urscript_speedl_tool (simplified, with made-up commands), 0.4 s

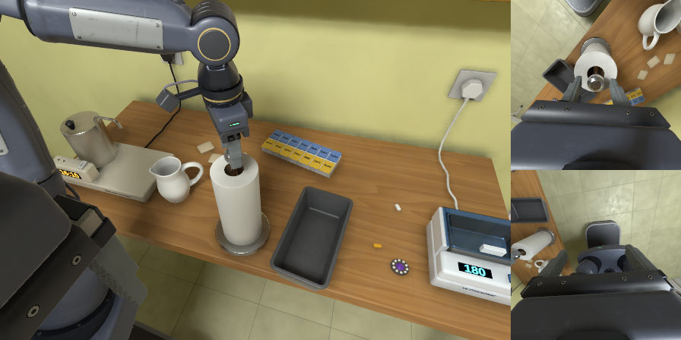R -115 190 20, 0 100 0, -37 0 -93, 110. L -66 389 413, 0 100 0, -36 0 93, 52. Camera 675, -3 73 68, 100 5 0

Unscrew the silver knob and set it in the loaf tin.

right: speedl(in_tool([0.000, 0.000, 0.000, 0.00, 0.00, 0.00]), a=5)
right: rq_move(0)
left: speedl(in_tool([0.001, 0.000, 0.017, 0.00, 0.01, 0.00]), a=5)
left: rq_move(194)
